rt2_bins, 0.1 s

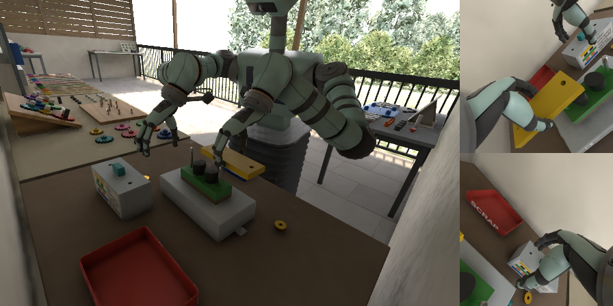R 643 -10 947, 0 0 -100, 99 -13 0, 68, tips 13 -1 104, 20 79 105, 6 79 105. L 593 167 963, 0 -1 -100, -98 18 0, 49, tips 13 -9 104, 20 -70 105, 6 -70 105. Base. Camera 953 400 1185, -75 -49 -44, -58 81 7

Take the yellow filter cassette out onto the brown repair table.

0 118 143 131 128 128 127 40 128 128 128 128 128 128 128 128 128 131 146 125 128 128 129 147 128 128 128 128 128 128 128 128 128 128 128 128
